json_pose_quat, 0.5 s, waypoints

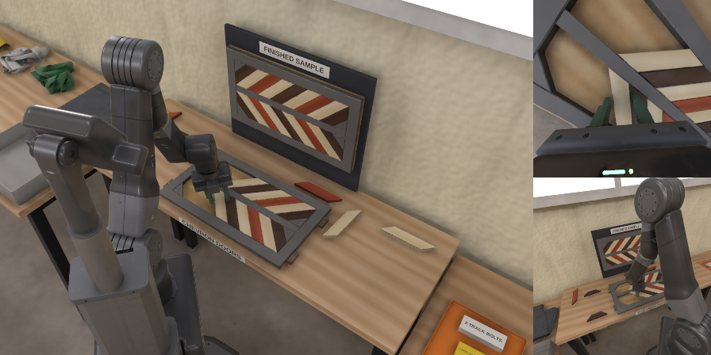R 335 -238 33, 8 -14 -99, -8 -99 14, 39. Base. Camera -690 -170 1124, 70 -15 -70, -21 -98 -1
{"arm": {"position": [0.335, -0.238, 0.033], "rotation": [0.071, 0.996, -0.039, 0.042], "gripper": 0.039}, "base": [0.000, 0.000, 0.000]}

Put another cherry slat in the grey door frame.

{"arm": {"position": [0.333, -0.270, 0.073], "rotation": [0.068, 0.997, 0.006, 0.040]}}
